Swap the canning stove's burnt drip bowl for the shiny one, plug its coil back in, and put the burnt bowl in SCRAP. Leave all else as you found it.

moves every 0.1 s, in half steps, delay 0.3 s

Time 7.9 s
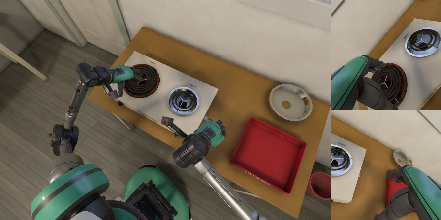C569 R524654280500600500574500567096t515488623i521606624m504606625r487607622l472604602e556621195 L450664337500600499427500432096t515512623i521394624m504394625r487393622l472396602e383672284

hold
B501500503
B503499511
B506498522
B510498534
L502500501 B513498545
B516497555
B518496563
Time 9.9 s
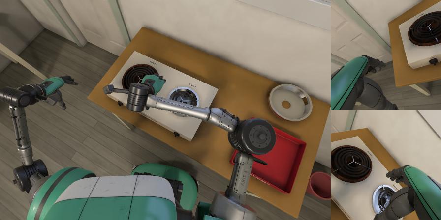C569 R470654325500600500517500599096t515488623i521606624m504606625r487607622l472604602e546621281 L377664325500600500483500401096t515512623i521394624m504394625r487393622l472396602e355672240

B511497539
B508498528
B504499516
hold
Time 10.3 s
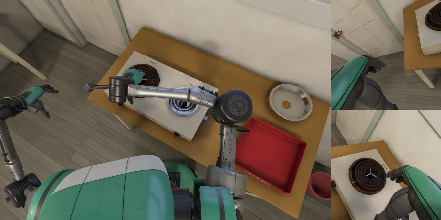C569 R453654330500600500502500600096t515488623i521606624m504606625r487607622l472604602e536621297 L362664315501600500499500400096t515512623i521394624m504394625r487393622l472396602e354672229

hold
hold
hold
hold
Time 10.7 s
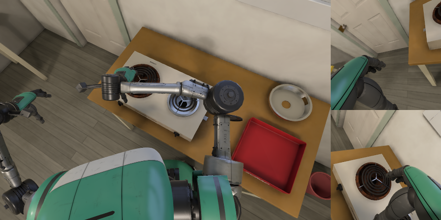C569 R449654331500600500497500600096t515488623i521606624m504606625r487607622l472604602e534621300 L358664313501600500503500400096t515512623i521394624m504394625r487393622l472396602e354672227

hold
hold
hold
Lr500501500
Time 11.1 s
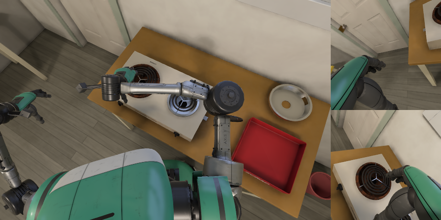C569 R449654331500600500498500600096t515488623i521606624m504606625r487607622l472604602e534621300 L358664313500600500503500400096t515512623i521394624m504394625r487393622l472396602e354672227

Li501500500m501500500r500518501l500505503
Li502500500r501547490l503533506
Li502500500m502500500r502562461l507560489
Lr502544450l507557460
Lr501517458l502529455
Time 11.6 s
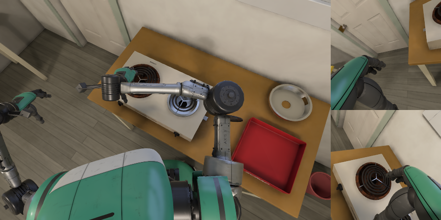C569 R449654331500600500498500600096t515488623i521606624m504606625r487607622l472604602e534621300 L358664312500600500503500400096t515512623i522395624m505394625r488416622l473406607e354672227

Ll500505470
Lr501500493l500498489
Ll501500496
Rr500499500 Ll501500498
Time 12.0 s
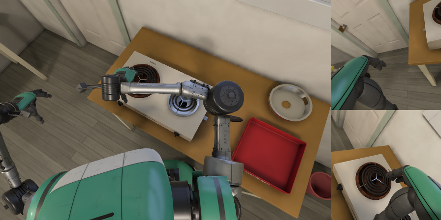C569 R449654331500600500498500600096t515488623i521606624m504606625r487607622l472604602e534621300 L358664312500600500503500400096t515512623i523394624m506394625r489460570l478462566e354672227

Ri501500500m501500500r500482501l500495503
Ri502500500r501452490l503467506
Ri502500500m502500500r502438461l507440489
Rr502457449l507443460
Rr501483462l502471455
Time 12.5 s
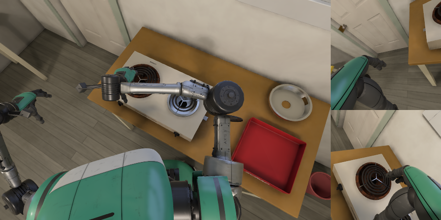C569 R449654331500600500498500600096t515488623i521606624m504606625r487602622l472603603e534621300 L358664312500600500503500400096t515512623i523394624m506394625r491460567l479461560e354672227

Rr501498481l500496471
Rl500502489
R502500501r500500495l501500496 L502500501t500498501i500505501m500502500
R514500508 L518504508500504500500t500493501i500511501m500508500
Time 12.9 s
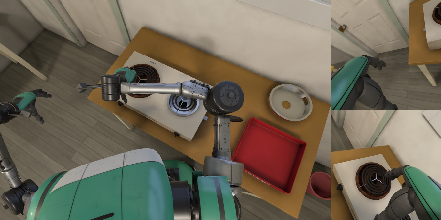C569 R449654331500600500498500600096t515488623i523606624m506606625r490540574l478537571e534621300 L358664312500600500503500400096t515512623i523394624m506394625r491460567l479461560e354672227

R531500518 L538510518500510500500t500489501i501514501m500512500
R549500531 L566518529500516500500t500487501i501512500m500512500
R565500540 L585522540500520500500t500488500i500504500m500511500
R572500547 L596526546500524500500t500495500i500504500m500505500
